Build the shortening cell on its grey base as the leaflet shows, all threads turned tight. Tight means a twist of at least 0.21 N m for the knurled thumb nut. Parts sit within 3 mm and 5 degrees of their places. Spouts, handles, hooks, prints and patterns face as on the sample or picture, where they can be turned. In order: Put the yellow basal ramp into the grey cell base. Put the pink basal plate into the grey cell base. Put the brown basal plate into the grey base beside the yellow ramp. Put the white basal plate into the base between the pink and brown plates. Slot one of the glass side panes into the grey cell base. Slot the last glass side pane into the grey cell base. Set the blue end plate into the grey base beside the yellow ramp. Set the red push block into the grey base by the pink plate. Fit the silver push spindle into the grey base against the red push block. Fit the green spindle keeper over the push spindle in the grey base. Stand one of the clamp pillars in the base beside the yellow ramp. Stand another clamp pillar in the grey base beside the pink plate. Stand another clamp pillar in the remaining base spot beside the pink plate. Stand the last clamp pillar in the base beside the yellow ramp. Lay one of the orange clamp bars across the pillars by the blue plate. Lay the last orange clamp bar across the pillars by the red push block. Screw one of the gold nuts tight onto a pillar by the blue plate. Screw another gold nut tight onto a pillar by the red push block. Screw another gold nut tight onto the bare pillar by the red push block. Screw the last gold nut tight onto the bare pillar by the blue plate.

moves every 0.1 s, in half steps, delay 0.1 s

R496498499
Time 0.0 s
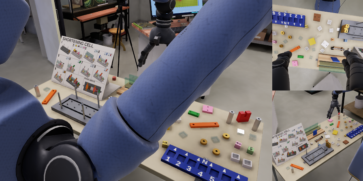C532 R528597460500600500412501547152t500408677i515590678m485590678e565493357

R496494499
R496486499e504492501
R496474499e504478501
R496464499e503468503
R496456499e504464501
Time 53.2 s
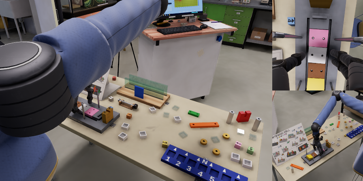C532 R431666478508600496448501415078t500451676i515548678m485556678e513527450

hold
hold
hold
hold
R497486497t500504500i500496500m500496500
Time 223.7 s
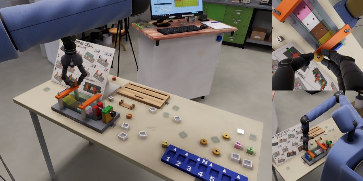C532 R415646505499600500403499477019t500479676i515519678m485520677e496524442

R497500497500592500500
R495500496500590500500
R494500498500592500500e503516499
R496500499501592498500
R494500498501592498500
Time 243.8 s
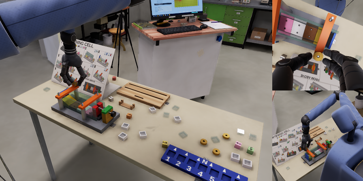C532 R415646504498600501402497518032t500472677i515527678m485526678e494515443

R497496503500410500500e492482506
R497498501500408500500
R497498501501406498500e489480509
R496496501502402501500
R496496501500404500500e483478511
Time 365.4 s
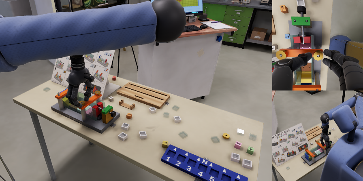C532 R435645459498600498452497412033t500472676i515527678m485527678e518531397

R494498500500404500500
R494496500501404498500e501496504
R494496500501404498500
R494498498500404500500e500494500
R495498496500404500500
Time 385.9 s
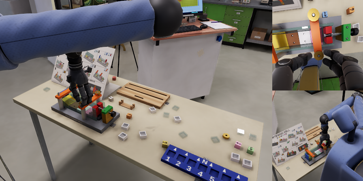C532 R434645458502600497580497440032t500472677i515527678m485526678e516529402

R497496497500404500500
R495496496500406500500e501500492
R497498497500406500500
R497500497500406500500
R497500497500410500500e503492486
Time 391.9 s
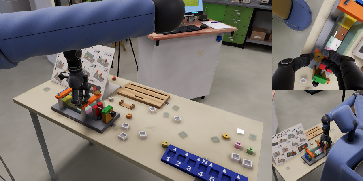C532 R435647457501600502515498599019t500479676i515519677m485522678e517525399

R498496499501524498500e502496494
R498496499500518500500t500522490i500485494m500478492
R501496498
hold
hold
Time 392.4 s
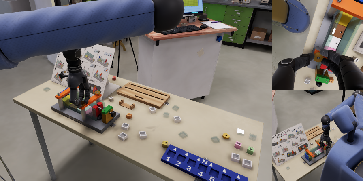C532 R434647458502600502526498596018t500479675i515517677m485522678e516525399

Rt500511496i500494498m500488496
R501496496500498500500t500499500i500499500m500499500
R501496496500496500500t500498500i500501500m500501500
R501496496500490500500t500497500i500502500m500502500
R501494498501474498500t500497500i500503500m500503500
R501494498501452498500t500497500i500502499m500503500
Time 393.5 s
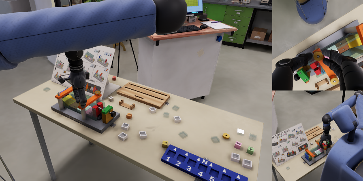C532 R435646457500600502451498587029t500474676i515522677m485527679e517525396

R498496499500410500500i500504501
R498500499500408500500t500498501e501502490
R499500502501408498500
R497500503501414498500
R497500503500424500500e498502499
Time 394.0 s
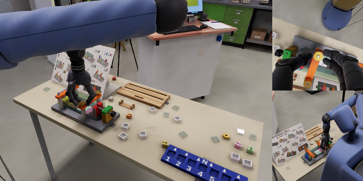C532 R436646458498600501402498518033t500472677i515526678m485527679e517524395

R497500501500442500500
R496498499500472500500
R496498499
hold
hold
Rt500506500i500493500m500493499
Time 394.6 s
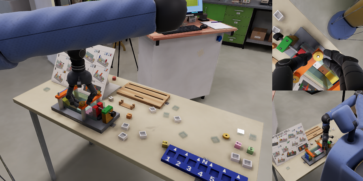C532 R436646458498600500401498485033t500471677i515527678m485527679e517524396

Ri500490500
Rt500506500i500495500
Rt500506500i500500499m500495500
Rt500502499i500499499m500499500
Rt500509496i500491497m500494498
Rt500517493i500485496m500488496
Rt500518492i500485495m500487495
R496496499500508500500t500518493
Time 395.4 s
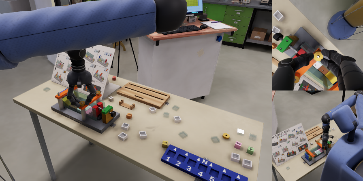C532 R436647458498600500401498485019t500478676i515520677m485520678e517524396

R496496499500528500500
R497496497500546500500t500520492i500485495m500487495
R497496497501556498500t500522490i500483494m500485494e503502491
R496496499501550498500t500525489i500482493m500482493
R495496502500526500500m500480492
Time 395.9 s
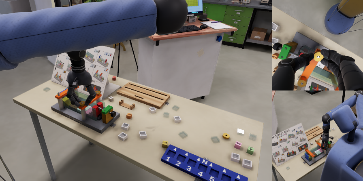C532 R436646457498600501401498514019t500478676i515518677m485521678e517525395

Ri500485494m500479492
Ri500487495
hold
Rt500514495i500493497m500488496
Rt500501500i500499500m500499500
Rt500499500i500501500m500501500
Rt500498500i500502500m500503500
Rt500497500i500503500m500504500
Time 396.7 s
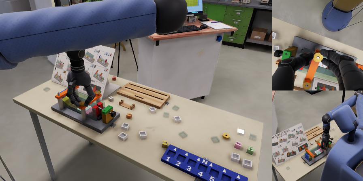C532 R436646457498600500403498525021t500476677i515517678m485523678e517525396

Rt500496500i500507500m500505500
Rt500496499i500508500m500502500
Ri500508500m500501500
Rt500499500i500504500
Rt500501500i500501500
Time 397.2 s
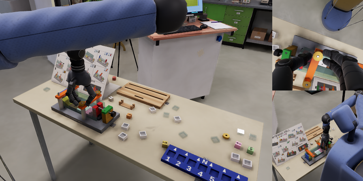C532 R436646458498600501403498525033t500471676i515526678m485527678e517525396

hold
hold
R498498499501478504500
R500498500502454507500
R500498500502446505500e504504476
R497498501501448503500
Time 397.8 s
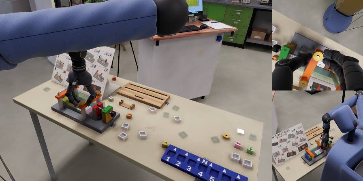C532 R436646458495600501400495508033t500472676i515527678m485527678e518526392

R496498501500454500500
R496500501498462499500
R496500501500478500500
hold
hold
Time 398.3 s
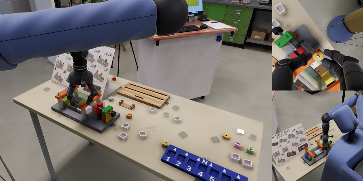C532 R436647458494600498405493471033t500472676i515527678m485527678e518526393

hold
Rt500504500i500496500m500496500
Rt500510500i500490500m500495500
Rt500504500i500490500m500495500
Rt500499500i500495500m500495500
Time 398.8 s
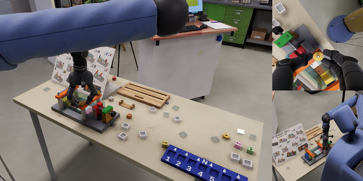C532 R436647458494600499405494471026t500475677i515524678m485524678e518526393

Ri500501500m500495500
Rt500506499i500496499m500497499
Rt500515495i500489496m500491496
Rt500520493i500485495m500488495
R496498499500502500500t500522491i500484494m500486494
R496496499500520500500t500523490i500483493m500484494e501498490
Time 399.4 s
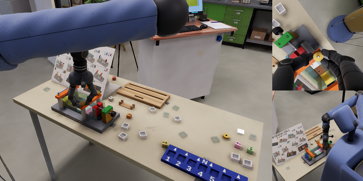C532 R436647458494600499404494471020t500477677i515519678m485520678e518526393

R496496499500540500500t500525489i500481493m500483493
R497496497500552500500m500483493
R496496499500554500500
R496496501500534500500i500484493m500482493
hold
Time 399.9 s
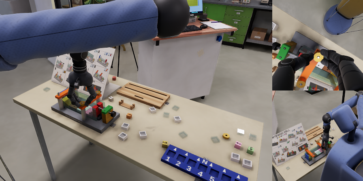C532 R436647457494600501401494509017t500478676i515516677m485520677e518526392

hold
R497496503502516501500
R496496501502526501500e501500485
R497496503500518500500
R496496505i500486495m500479492
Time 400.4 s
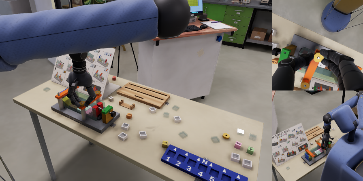C532 R436647457494600502402494520017t500478676i515515677m485522678e518526391

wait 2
Rt500512495i500494497m500489496
Rt500499500i500500499m500499500
Rt500499500i500502500m500501500
Rt500498500i500503500m500503500
Rt500497500i500504500m500504500
Rt500496500i500509500m500505500
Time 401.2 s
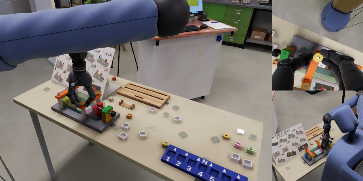C532 R436647457494600501403494522022t500476676i515517677m485523678e518526392

Rt500496500i500510500m500502500
Rt500498500i500509500
Ri500504501
Ri500500501
hold
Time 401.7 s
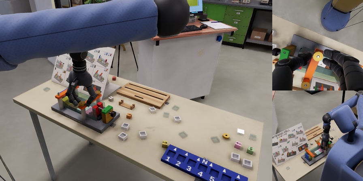C532 R436647458494600502403494522034t500471676i515528678m485527678e518526392

hold
hold
R498492499t500498500i500502500m500503500
R498486499
R496482499m500502500
R496480499
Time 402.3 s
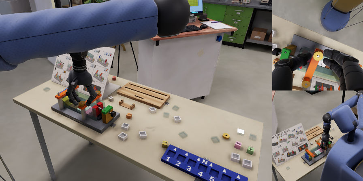C532 R436646458494600502403494522036t500470676i515528678m485529678e518525391

R498484499
R498492499
hold
hold
R498492499
R501484498
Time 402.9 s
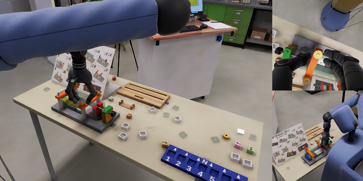C532 R436643458494600502403494522037t500469676i515529678m485529678e518524390

R512478496500496500500
R527478495500492500500
R556484492500486500500
R582488488501480498500e511504413
R601490484501474498500e510506402
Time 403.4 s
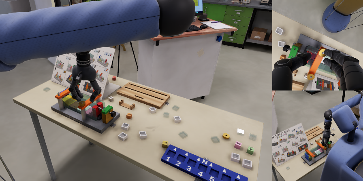C532 R444639457494600501401494516037t500469676i515529678m485529678e520523381

R613492484501472498500e506514401
R618494483501470498500e501516410
R624494483499468497500e500514420
R620494482499470497500e499518434
R620494482499470496500e499516442
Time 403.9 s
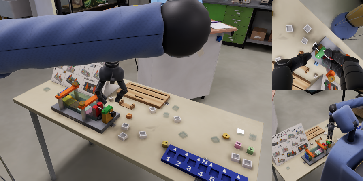C532 R476638452493600500401493488037t500469676i515529678m485529678e521525356

R620496482501470496500e495508452
R622496483501470496500
R618496483499470496500
R616496483499470496500
R613498484499472496500e499504489
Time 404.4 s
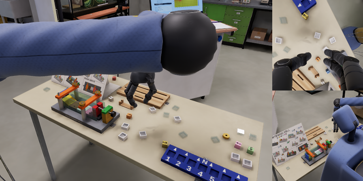C532 R510637447494600498408494461037t500469676i515529678m485529678e520528343

R611498485502472494500e499498497
R611498485502472494500
R615498484501470496500
R617500485499470496500
R622504484499470496500e504496527
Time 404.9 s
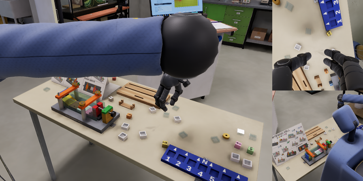C532 R542638443495600498423495437037t500469676i515529678m485529678e520529342

R622506484501470496500e504492537
R622506484502470494500e504490544
R620510484500470494500
R619516486500470494500
R617526485499470496500
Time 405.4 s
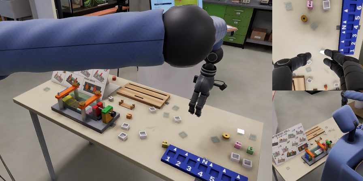C532 R576641438496600497444496417037t500469676i515529678m485529678e521527352

R617534485501470496500
R606546488502472494500
R589558488500478494500
R561560494500484494500
R535556497499490496500
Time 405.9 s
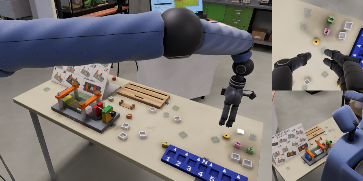C532 R607653433497600497467496406037t500469676i515529678m485529678e522534374

R513542498501494496500
R501524503501498496500
R496510501
hold
hold
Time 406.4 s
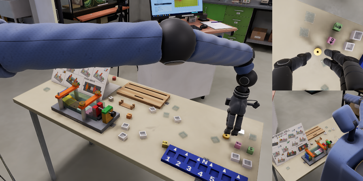C532 R613663433499600497472497404037t500469676i515529678m485529678e521541381

hold
R494514498
R494532498e497548528
R496540499e495558534
R497540497e495556534
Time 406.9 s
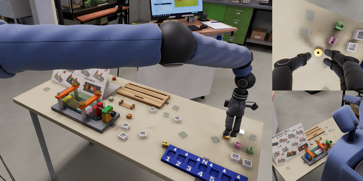C532 R612667433500600497472497404037t500469676i515529678m485529678e521544382

R494532498
R494522498
R494508498
hold
hold
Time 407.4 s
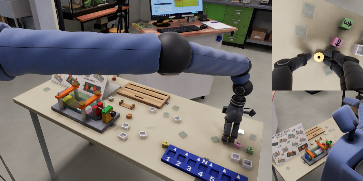C532 R612675433500600497472498404037t500470676i515529678m485529678e521550383

Rt500500501
Rt500503501i500496500m500496500
Rt500510501i500490500m500489500
Rt500504499i500496499m500496499
Rt500509497i500494498m500494498
Rt500514495i500490497m500490497
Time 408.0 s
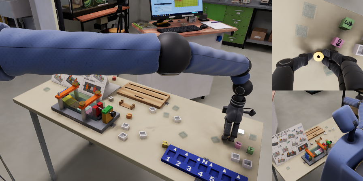C532 R613675434500600498472498404026t500474677i515523678m485523678e521550383

hold
hold
Rt500510497
hold
hold
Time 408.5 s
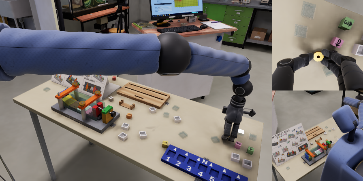C532 R612675433500600498472498404021t500477675i515520677m485520677e521550383

R495492496
R492476497
R483448501500496500500
R472422501500492500500
R451408507500484500500
R430406512500478500500
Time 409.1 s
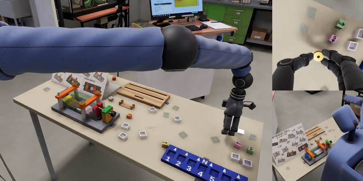C532 R609663434500600498476498403021t500477675i515521677m485521677e522543376

R412414516499470502500
R398428520499464502500
R386444524499460502500
R382454525499458502500e497482461
R377462526499456504500e496482473
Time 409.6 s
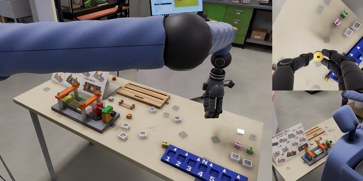C532 R583644439502600498508498400021t500477675i515521677m485521677e521531355

R375468527499454504500e496488480
R375476527499454502500e497492484
R372480528499454502500
R375482527499456504500
R370486527499454504500
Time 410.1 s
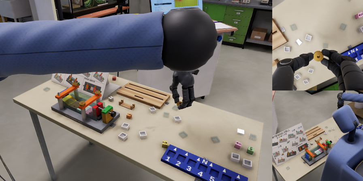C532 R550637447503600498549497413021t500477675i515521677m485521677e520527346

R372490528499454504500
R370492527499454502500e501488522
R375494527499456502500e502486526
R375494527499456504500e502488530
R377498526499456504500e502488537
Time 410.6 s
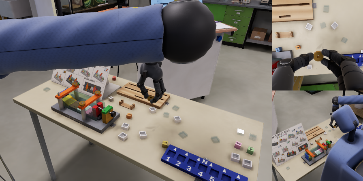C532 R516635454504600499581496441021t500477675i515521677m485521677e520525349

R377498526499456504500
R376498528499456502500
R375498527499454502500e500486563
R372498528499454502500e496480573
R370500527499454504500e493482582
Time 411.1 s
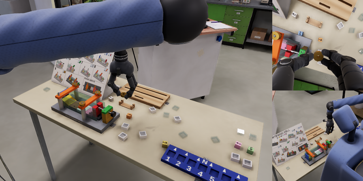C532 R486635460504600499597496476021t500477675i515521677m485521677e520520364

R370500527499454504500e492488586
R372500528499454502500e487486595
R370500527499454502500e482486602
R371500526499456502500e477488604
R371500526499454502500e471490609
